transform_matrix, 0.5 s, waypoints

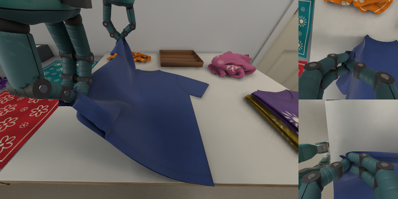R 314 114 954, 0 17 -98, 100 -2 -1, 0, tips 0 -5 142, 12 8 144, -12 7 144. L 616 100 966, 25 16 -96, 6 -99 -15, 0, tips 0 5 142, 12 -7 145, -12 -6 144. Base. Head 0 42. Camera 192 0 1049, 74 0 -67, 0 -100 0
right matrix: 0.024 1.000 -0.003 0.314 0.985 -0.023 0.173 0.114 0.173 -0.007 -0.985 0.954; gripper: 0.000; thumb: 0.000 -0.005 0.142; index: 0.012 0.008 0.144; middle: -0.012 0.007 0.144
left matrix: 0.967 0.063 0.248 0.616 0.023 -0.987 0.161 0.100 0.255 -0.150 -0.955 0.966; gripper: 0.000; thumb: 0.000 0.005 0.142; index: 0.012 -0.007 0.145; middle: -0.012 -0.006 0.144
base: 0.000 0.000 0.000
head: -0.002 0.733

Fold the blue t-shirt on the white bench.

right matrix: 0.008 1.000 -0.001 0.316 0.993 -0.008 0.116 0.130 0.116 -0.002 -0.993 0.931; thumb: 0.000 0.013 0.131; index: 0.012 -0.009 0.136; middle: -0.012 -0.008 0.137
left matrix: 0.968 0.154 0.196 0.618 0.131 -0.984 0.124 0.135 0.212 -0.094 -0.973 0.946; thumb: 0.000 -0.014 0.130; index: 0.012 0.011 0.136; middle: -0.012 0.009 0.137
head: -0.004 0.734
